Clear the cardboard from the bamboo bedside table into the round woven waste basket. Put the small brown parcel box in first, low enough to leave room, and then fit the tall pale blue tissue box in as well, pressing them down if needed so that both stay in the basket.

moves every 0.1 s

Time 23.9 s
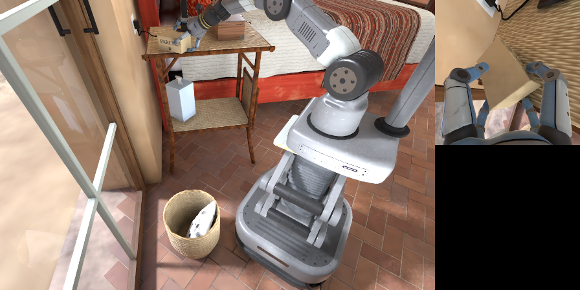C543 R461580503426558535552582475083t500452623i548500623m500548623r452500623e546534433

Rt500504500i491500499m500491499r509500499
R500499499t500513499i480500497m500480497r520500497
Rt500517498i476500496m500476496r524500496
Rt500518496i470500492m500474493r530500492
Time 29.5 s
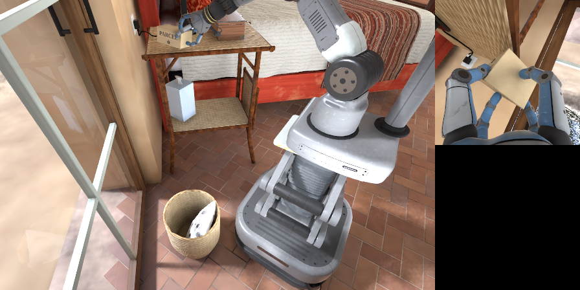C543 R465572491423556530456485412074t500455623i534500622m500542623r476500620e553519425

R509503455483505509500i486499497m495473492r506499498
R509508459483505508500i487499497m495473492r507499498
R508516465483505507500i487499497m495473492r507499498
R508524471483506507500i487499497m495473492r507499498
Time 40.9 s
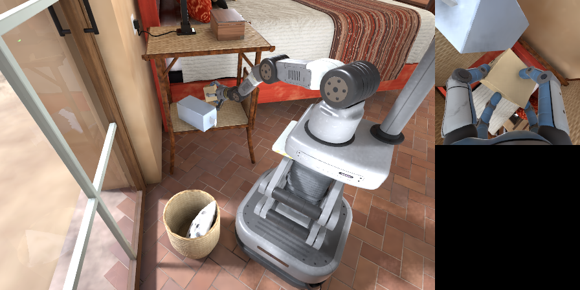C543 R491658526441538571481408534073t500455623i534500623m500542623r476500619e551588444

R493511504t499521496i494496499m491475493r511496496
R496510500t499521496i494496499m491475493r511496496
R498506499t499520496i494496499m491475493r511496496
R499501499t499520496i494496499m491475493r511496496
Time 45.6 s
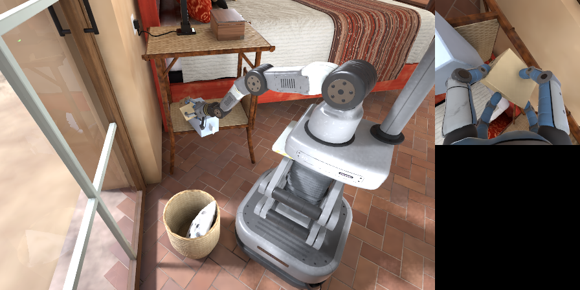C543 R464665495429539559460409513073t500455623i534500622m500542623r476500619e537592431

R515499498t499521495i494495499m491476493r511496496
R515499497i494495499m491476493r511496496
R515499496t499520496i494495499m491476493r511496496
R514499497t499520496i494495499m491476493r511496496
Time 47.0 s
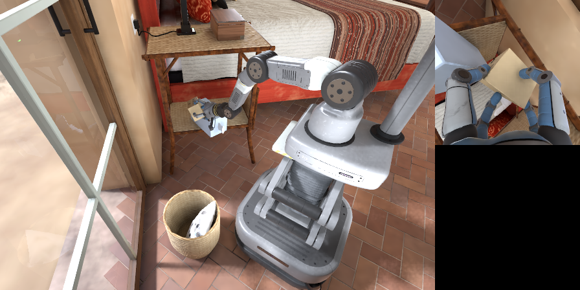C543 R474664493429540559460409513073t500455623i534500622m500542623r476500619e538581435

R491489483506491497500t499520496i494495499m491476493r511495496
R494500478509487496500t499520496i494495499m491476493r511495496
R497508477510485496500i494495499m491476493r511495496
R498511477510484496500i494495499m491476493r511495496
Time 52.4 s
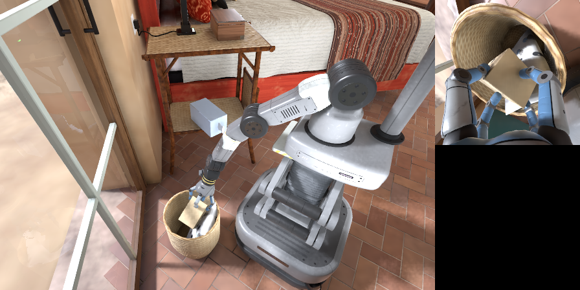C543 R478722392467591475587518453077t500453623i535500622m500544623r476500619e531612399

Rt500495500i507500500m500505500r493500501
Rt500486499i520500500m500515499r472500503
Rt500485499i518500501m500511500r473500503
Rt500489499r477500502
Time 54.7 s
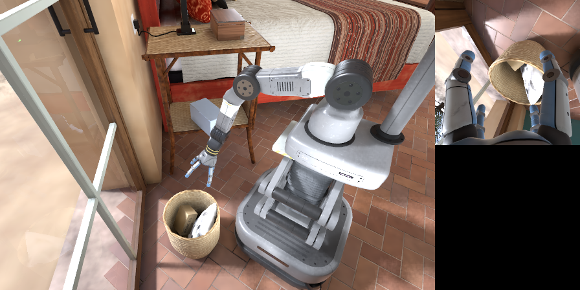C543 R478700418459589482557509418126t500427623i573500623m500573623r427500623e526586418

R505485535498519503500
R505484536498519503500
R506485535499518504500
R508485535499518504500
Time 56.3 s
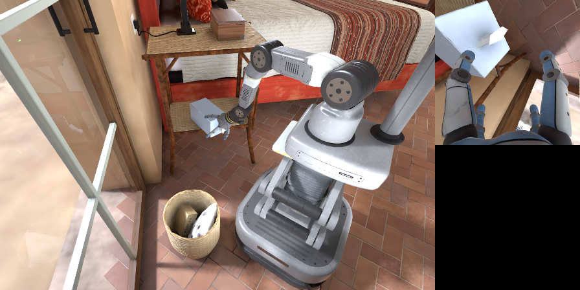C543 R496681480447574541445506417126t500427623i573500623m500573623r427500623e542575439

R516510523502518505500
R515511522502518505500
R513511520502517505500
R511510515502514505500
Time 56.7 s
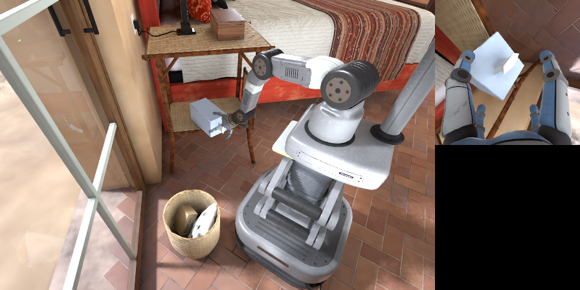C543 R503686490454569555425502434126t500427623i573500623m500573623r427500623e544583440

R508507510502510503500
R504503505501505501500
hold
hold
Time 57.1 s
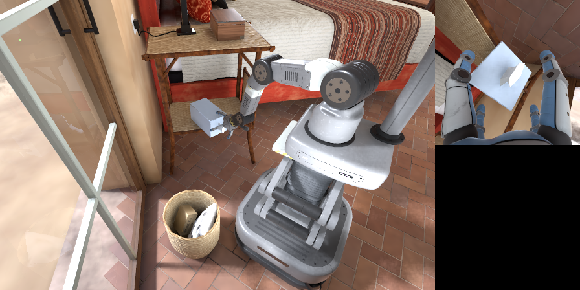C543 R505688493457567561419501442126t500427623i573500623m500573623r427500623e545587440

hold
Ri502500499r498500499
Ri508500496r491500496
Ri516500491r484500491
Ri514500492
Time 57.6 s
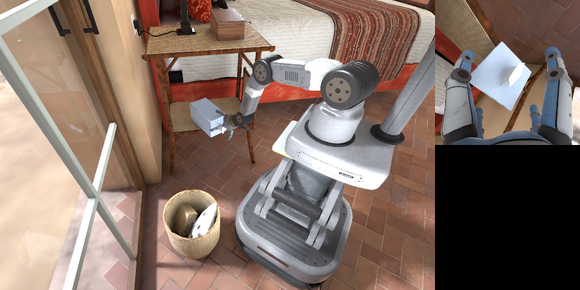C543 R505688493457567560419501441126t500427623i582500618m500573623r417500618e545587440

Ri517500488r485500489
Ri511500492r489500492
Ri508500494
Rr496500497
hold
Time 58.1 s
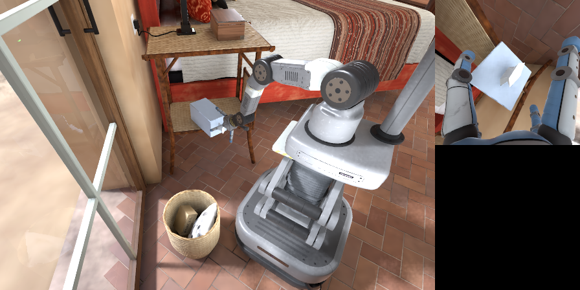C543 R505688493457567560419501441126t500427623i596500609m500573623r404500609e545587440

R498503503
R494510509500500501500
R491514513
R490514514
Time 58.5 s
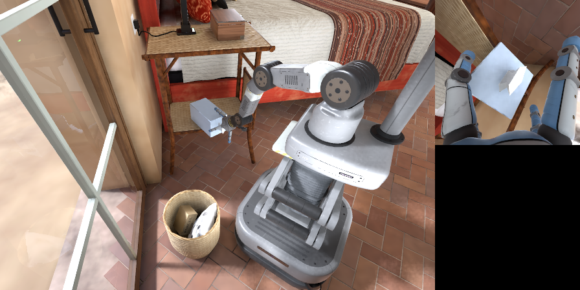C543 R503691496456567560419500441126t500427623i596500608m500573623r404500608e546593438

R490510514
R491507513
R492504511
R493503510
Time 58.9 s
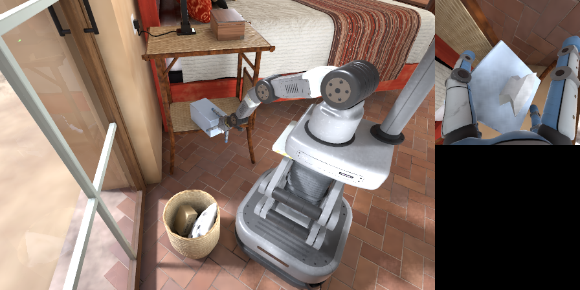C543 R498696502456567560419500441126t500427623i596500608m500573623r404500608e549604435

R495501506
R498499502
hold
Rt500501500m500499500
Rt500512500m500488500
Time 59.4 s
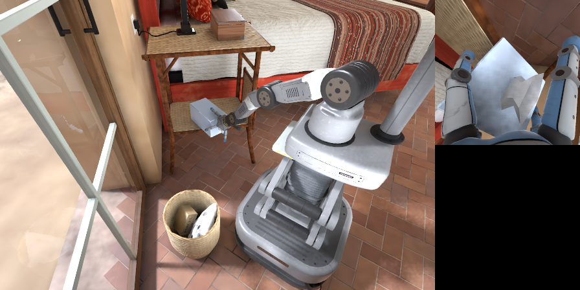C543 R497697504456567560419500441126t500427623i596500608m500573623r404500608e550608433

Rt500513500
Rt500511500m500489500
Rt500504501m500501500
Rt500501502i499500501m500492502r501500501
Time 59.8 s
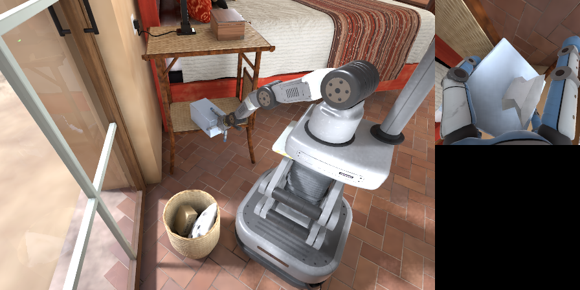C543 R497697504456567560419500441112t500438623i596500608m500563623r404500608e550608433

Rt500506503i496500503m500483503r504500503
Rt500510502i493500505m500477502r507500505
Rt500511502m500480502
Rt500514501i495500504m500478501r505500504
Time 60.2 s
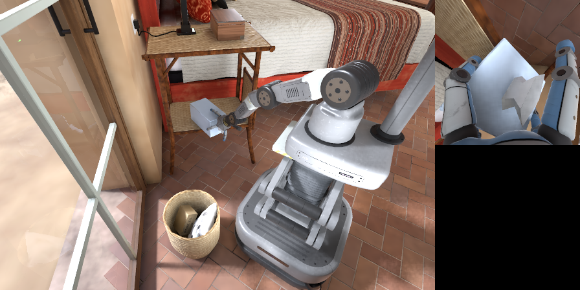C543 R497696504456567560419500441110t500438624i590500613m500561624r410500613e550608433

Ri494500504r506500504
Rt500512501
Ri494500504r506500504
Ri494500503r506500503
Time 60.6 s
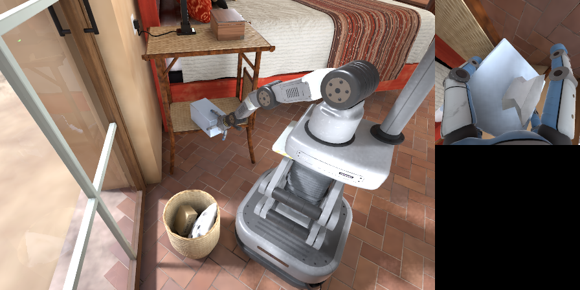C543 R497697504456567560419500441109t500439624i585500617m500561624r415500616e550608433

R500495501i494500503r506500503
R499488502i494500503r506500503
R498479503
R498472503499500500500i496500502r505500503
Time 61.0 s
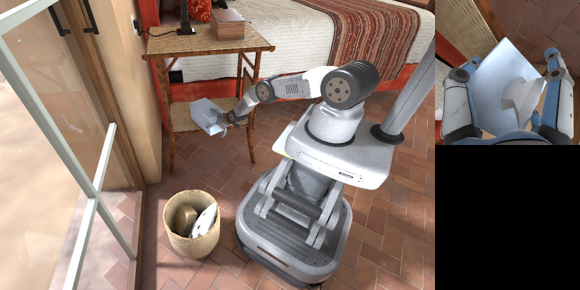C543 R496692505456567560419500441109t500439624i578500620m500561624r418500618e548601436

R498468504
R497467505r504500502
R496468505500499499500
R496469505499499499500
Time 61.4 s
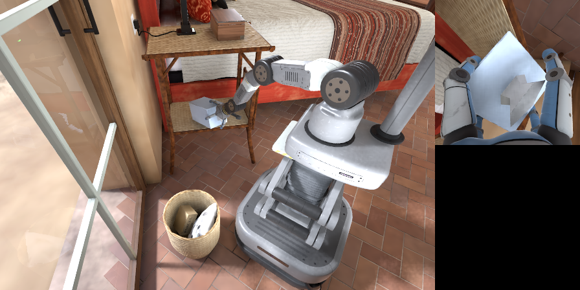C543 R495679506456567560419500441109t500438624i576500621m500560624r423500621e545586440

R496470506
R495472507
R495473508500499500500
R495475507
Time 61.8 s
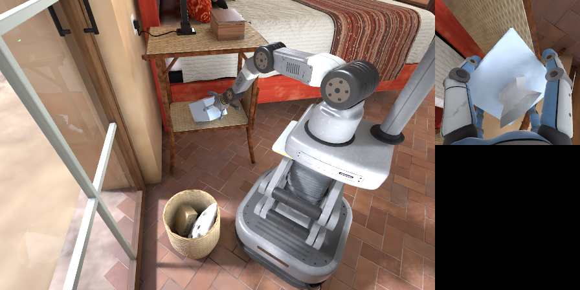C543 R493667509456568558420500440109t500438624i576500621m500560624r424500621e545576441

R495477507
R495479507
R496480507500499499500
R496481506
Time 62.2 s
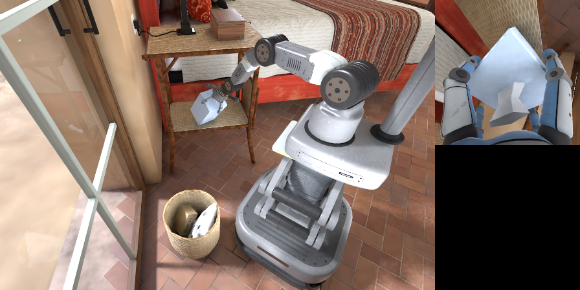C543 R491659512456568558420500440109t500438624i576500621m500560624r424500621e545570442

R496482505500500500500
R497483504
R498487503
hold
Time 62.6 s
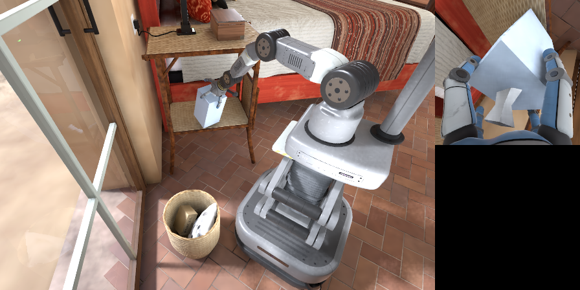C543 R490652514456569558420500439109t500438624i576500621m500560624r424500621e545567441

R500498500
hold
hold
R500496493
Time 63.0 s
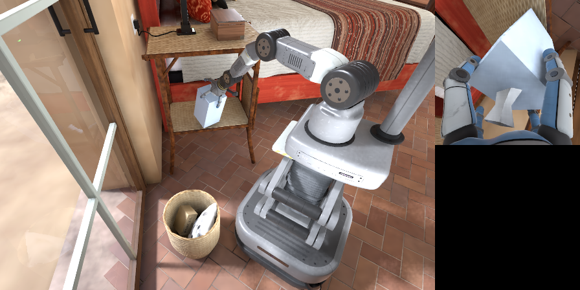C543 R489652514456569558420500439109t500438624i576500621m500560624r424500621e545567441

R500493483500499500500
R498491469499497500500
R495492456499496500500
R492495449500495499500
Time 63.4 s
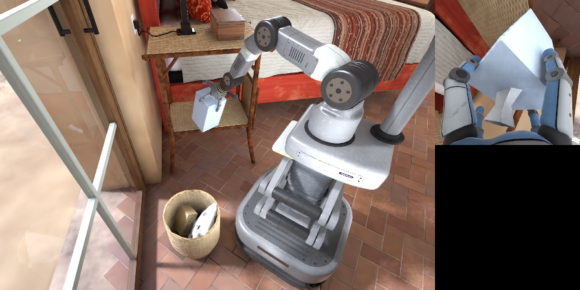C543 R488649499454569555423500436108t500438624i576500621m500560624r424500621e543557438

R490499446500494499500
R489502445499493500500
R490505446499493500500
R491506446499493499500
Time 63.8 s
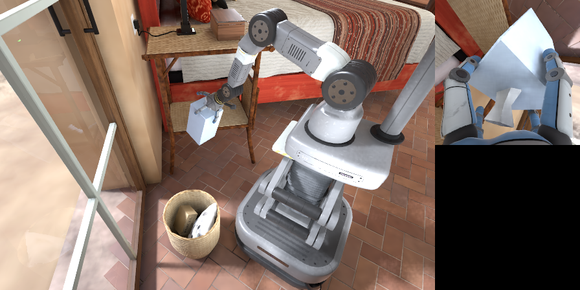C543 R484651475449570550430500429108t500438624i576500621m500560624r424500621e537550429

R492506446499493499500
R493507446499493500500
R493507445500492500500
R494507447500492499500
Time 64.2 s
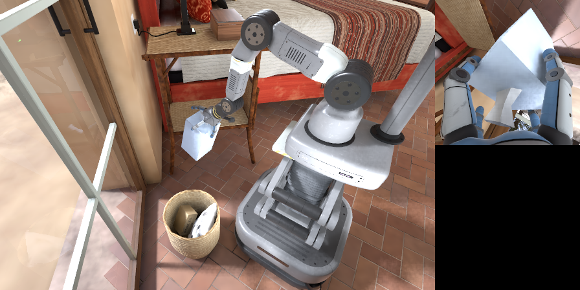C543 R481654454445571544437500422108t500438624i576500621m500560624r424500621e530549419

R495507449499493499500
R496506449499493500500
R497506450499493500500
R498506451500493499500
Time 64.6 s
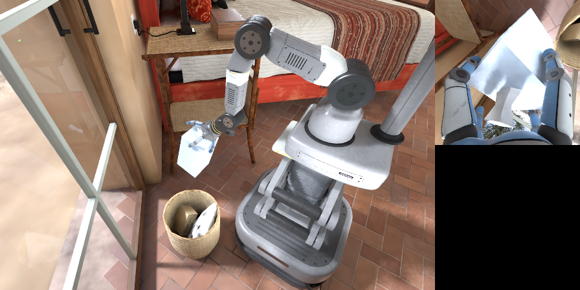C543 R480657431442572538446500416108t500438624i576500621m500560624r424500621e524550406

R498506452500493499500
R498506453499492500500
R499505454499492500500
R500505455500493499500
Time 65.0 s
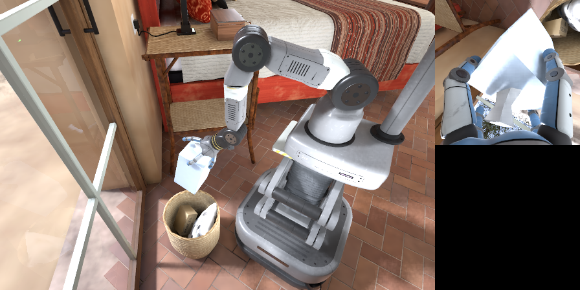C543 R479660410438573531455500411108t500438624i576500621m500560624r424500621e521552392

R500505456500493499500
R500505457499493500500
R500505458499493500500
R499510463500494500500
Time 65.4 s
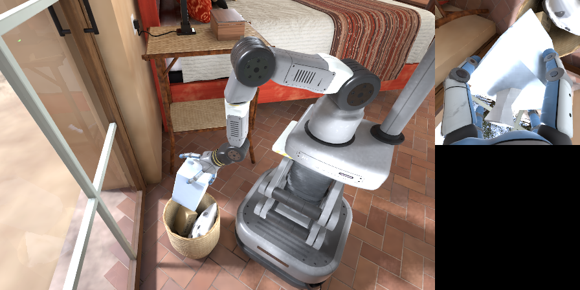C543 R479663390436573524464500407108t500438624i576500621m500560624r424500621e520554378

R498518470500495499500
R496524480499496499500
R495527492
R495525500
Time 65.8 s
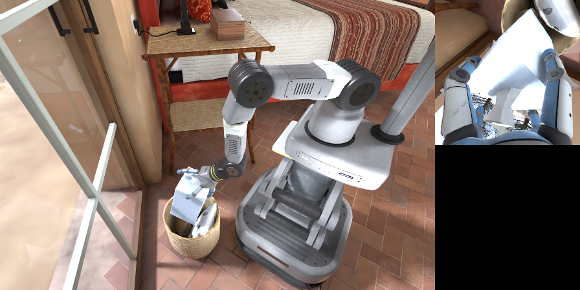C543 R477675381436574520469500405108t500438624i576500621m500560624r424500621e520564371

R496523502
R497519503
R497516503
R498511502
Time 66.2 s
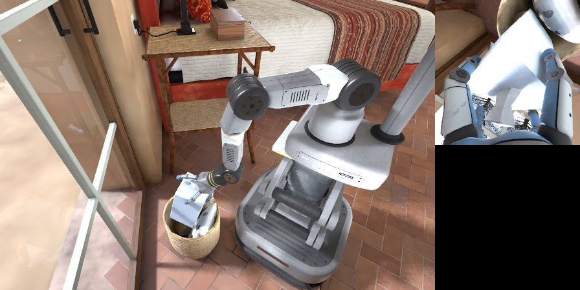C543 R475684382436574520470500405108t500438624i576500621m500560624r424500621e519573372

hold
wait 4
R501498501
hold
hold
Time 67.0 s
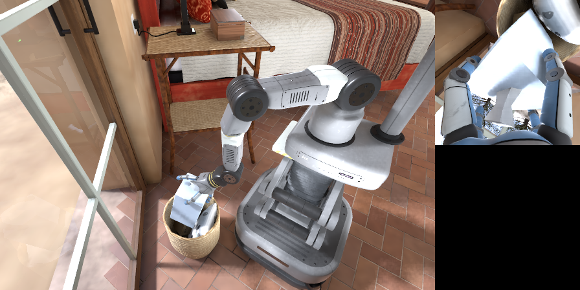C543 R475684382436574520470500405108t500438624i576500621m500560624r424500621e519575373

hold
R500500500
R499502500
R498504501
R498504501
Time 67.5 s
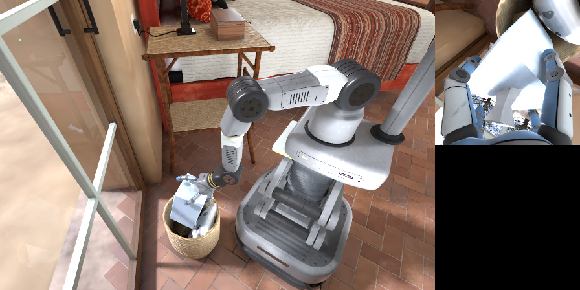C543 R475685382436574520470500405108t500438624i576500621m500560624r424500621e519576373

R499504501
R499504500
R499504500
R499504500
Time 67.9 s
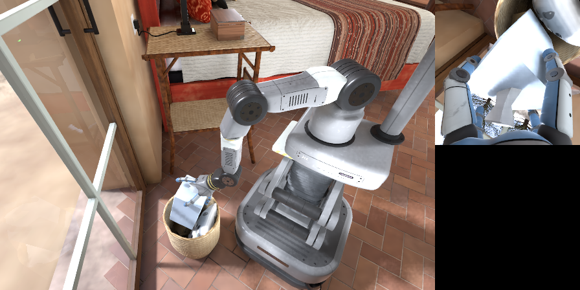C543 R474688382436574520469500405108t500438624i576500621m500560624r424500621e519579373

R498504501500500500500
R499504501500500499500
R499504500
R499504500
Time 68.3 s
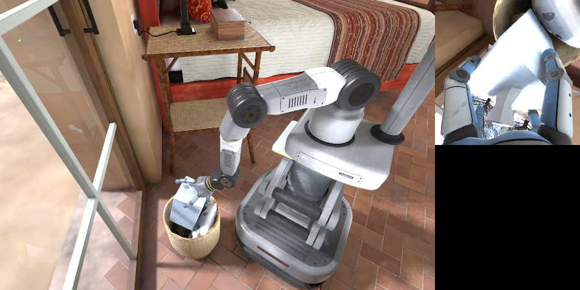C543 R473690383437575520469500405108t500438624i576500621m500560624r424500621e519581373

R499504501
R499504501500500499500
R500504500
R499504500
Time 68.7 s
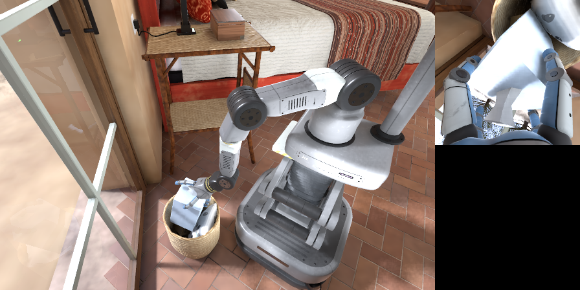C543 R473692383438575520469500405108t500438624i576500621m500560624r424500621e519583373

R499504501499500500500
R499504501499500499500
R500504501
R500504500
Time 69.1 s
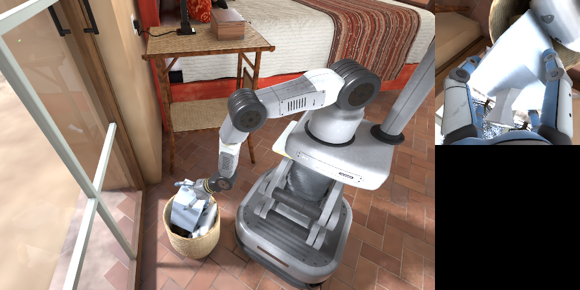C543 R472695383438576520470500405108t500438624i576500621m500560624r424500621e520585374

R499505500500500499500
R499506501499500499500
R499506501499500499500
R499505501
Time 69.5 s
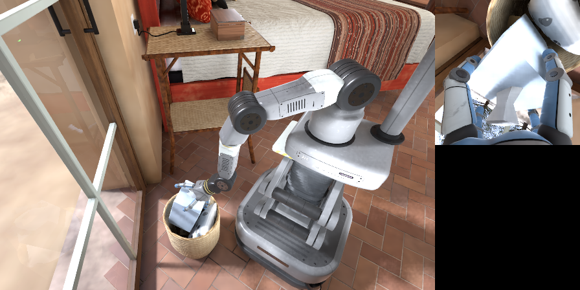C543 R472698383440577520469500405108t500438624i576500621m500560624r424500621e520587375

R499504500500500499500
R499505500499500499500
R499505500
R499506501499500499500
